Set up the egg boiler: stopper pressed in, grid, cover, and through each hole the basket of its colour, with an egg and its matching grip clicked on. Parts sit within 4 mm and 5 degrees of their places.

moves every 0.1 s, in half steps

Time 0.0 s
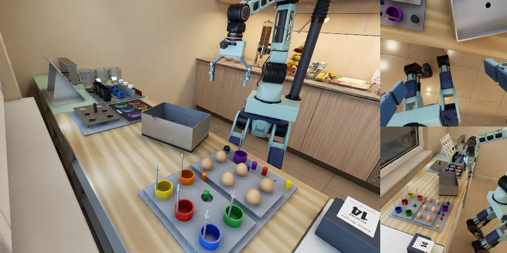C527 R547555471501600500409500541138e611456523

R500500500500500500460
R500506496500498500460
R501516487500496500460
R502536471500490500460
R501556453500486500460
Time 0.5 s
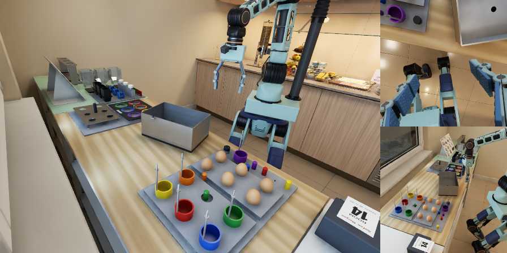C527 R547558468501600500407500538098e610456519

R501572442500482500460
R501580434499478502461
R502584430499476502500
R503584428499476502500
R501586427497476501500
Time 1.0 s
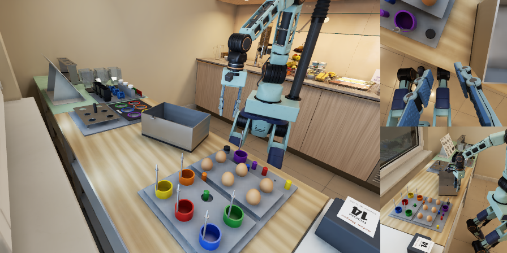C527 R548583449501600501401500516044e605460493

R502584430497478501500
R502580433497478501500
R502574437497480501500
R502558452497484501500
R501538468497488501500
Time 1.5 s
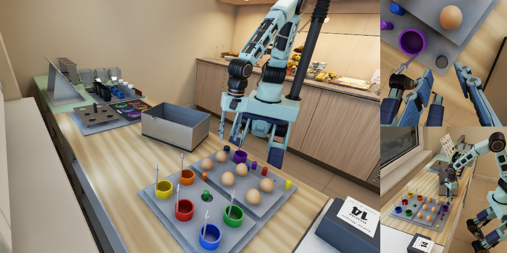C527 R548602433501600501400501498044e598469471

R501518484
hold
R499500497499500502500
hold
R500500500500500500494
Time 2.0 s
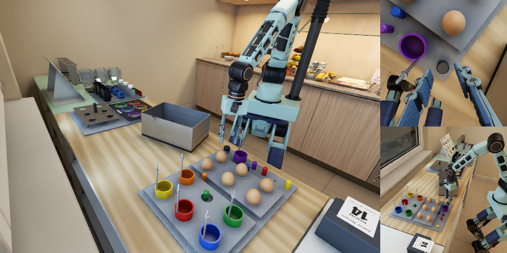C527 R548603432500600500400500497044e597471469

R502506501
R502516501
R502524501
R502530501
R503530499
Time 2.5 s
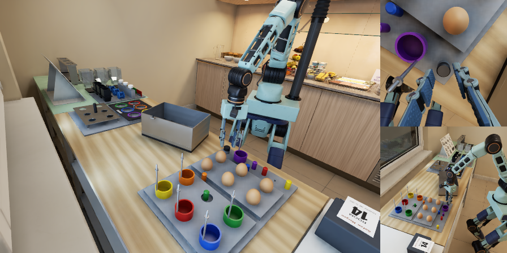C527 R549609432500600500400500497038e595473467

R500526500
R500516500
hold
hold
R500500500500500500462
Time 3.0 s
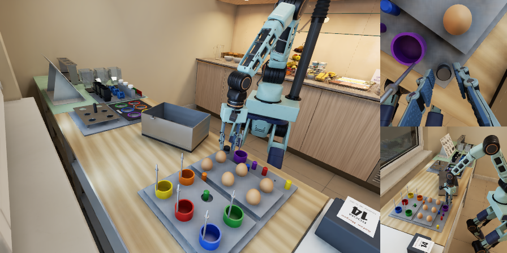C527 R549612432500600500400500497038e594474465

R500500500
hold
hold
hold
hold
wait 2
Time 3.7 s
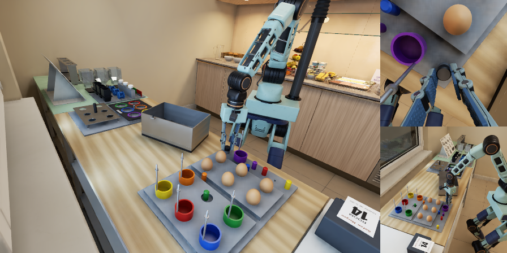C527 R549612432500600500400500497026e594474465

R500486500
R500468500
R499442502
R495420504e530470538
R487402509500504500500
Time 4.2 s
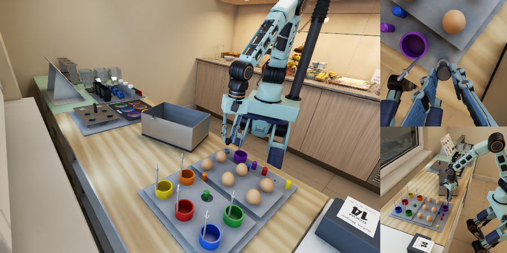C527 R548600432500600500400500497026e598469471

R478396512500506500500
R462402523501510498500
R445416531501514498500
R426444543503518499500
R411472551502522501500
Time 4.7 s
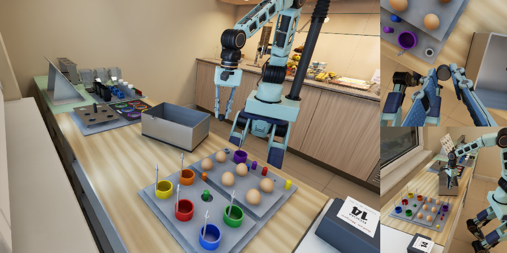C527 R536576439500600500400500508026e599464482

R404502555500524500500
R405524553500524500500
R410538552501524503500
R411546551501522503500e444536469
R414550550501522503500
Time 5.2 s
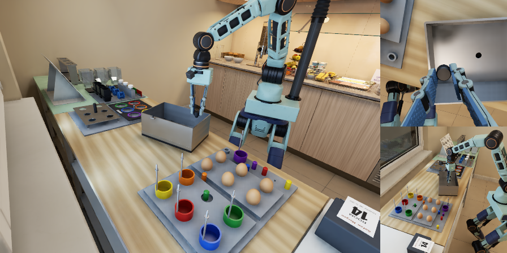C527 R511582454501600500405501530026e584471476

R415554548499520502500
R422550545499520502500
R432544540499518502500
R451532528501512503500
R470520517501508503500
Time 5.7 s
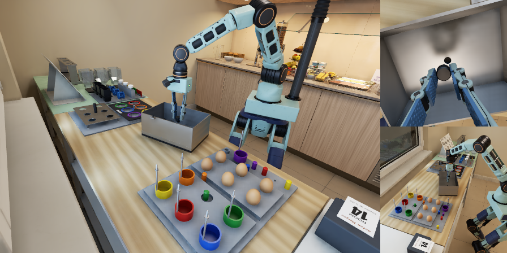C527 R492594464501600500411501545026e568483473

R486508508
hold
hold
hold
hold
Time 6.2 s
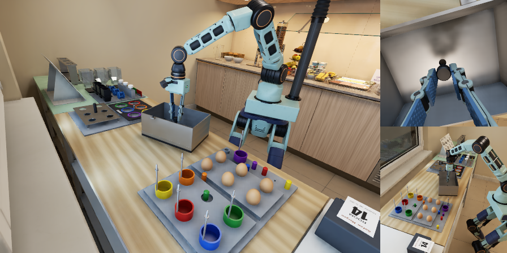C527 R490596466500600500412500547026e566484472

R501510498
R501524498
R501538498
R501544498
R501540498
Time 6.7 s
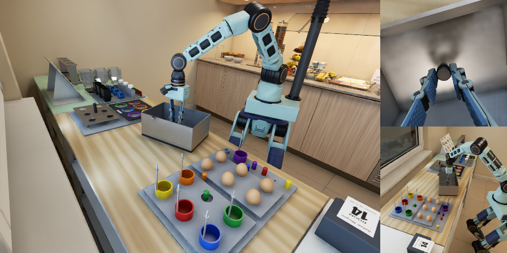C527 R490604465500600500412500547026e564486471

R500534500
R502532501e490516489
R502534501
R503532499501500498500
R503532499
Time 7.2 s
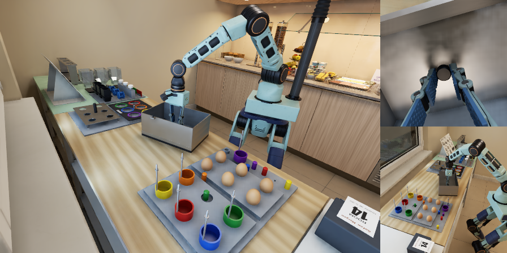C527 R490610465500600500412500547026e561490469

R503534499502500497500
hold
hold
R503528499
R503522499500500500500
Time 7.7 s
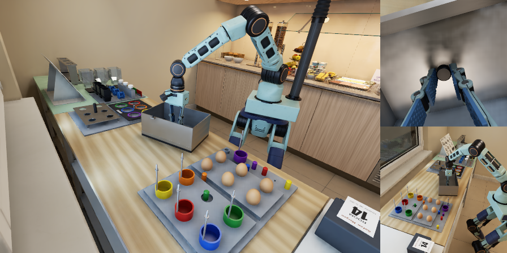C527 R490610465501600500412500547026e561491469

R503514499
R500504500500500500500
R500500500
R500496500
hold
hold
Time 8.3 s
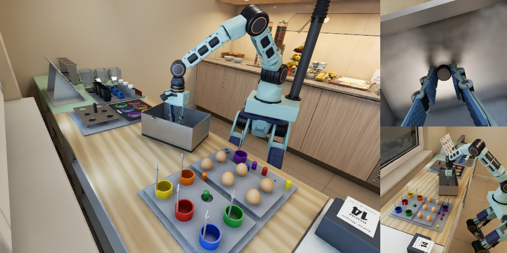C527 R490610465500600500412500547026e562490470

R500494500500500500518
hold
hold
hold
hold
hold
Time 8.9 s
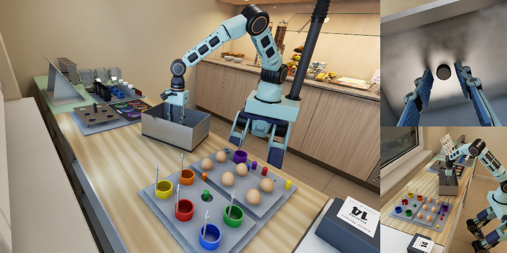C527 R490609465500600500412500547044e562489470

R500496500
R500488500
R500470500
R500452500
R500432500
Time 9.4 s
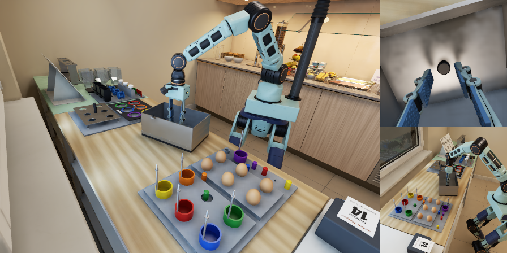C527 R490601465500600500412500547044e564486471

R500420500
R500416500
R500426500e524478508
R500446500
R501466498
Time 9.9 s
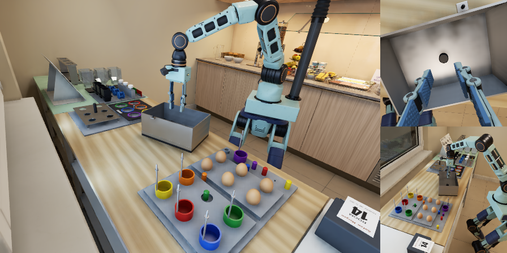C527 R490582465500600500412500547044e570479474

R500482500
R500494500500500500500
hold
hold
R500500500 B500499499
B500497498
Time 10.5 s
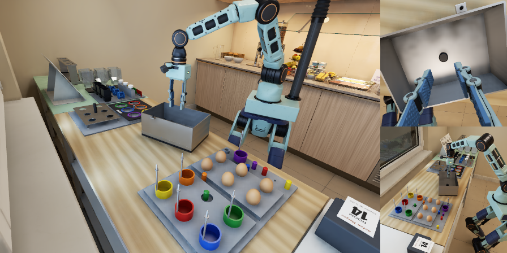C527 R490581466500600500412500547044e571478475

B500493495
B500489492
B499485489
B499482486
B499478484
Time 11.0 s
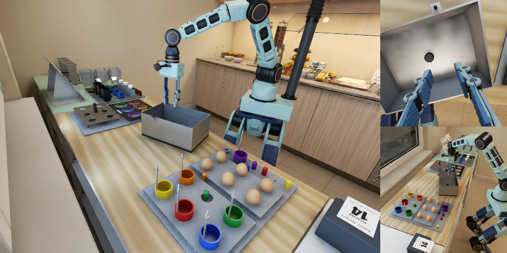C527 R482581473500600500414500550044e564478480

B499475482
B499473480
B499471478
B499468477
B499466475
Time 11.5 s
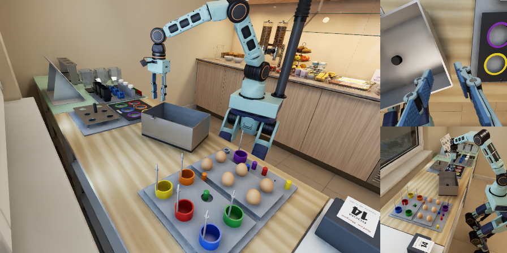C527 R465581491500600500418500557044e547478491

B498464474
B498464473
B498463472
B498462472
B498461472
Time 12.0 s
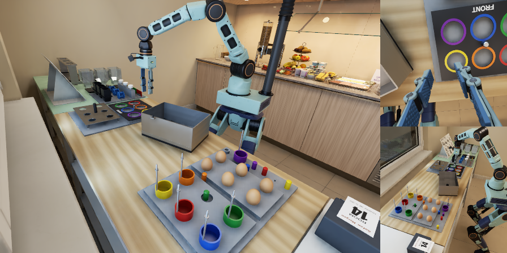C527 R443581520500600500425500566044e526478509

B498462472
B499463472
B499464473
B498465474
B498467476
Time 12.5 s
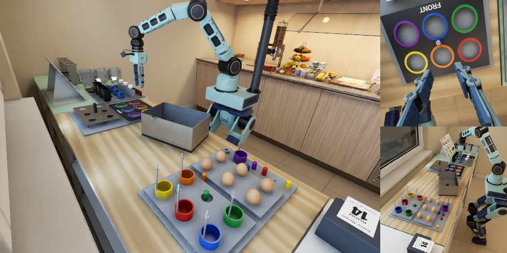C527 R426581548500600500432500573044e507478528

B499469477
B499472479
B499474481
B499477483
B499480485
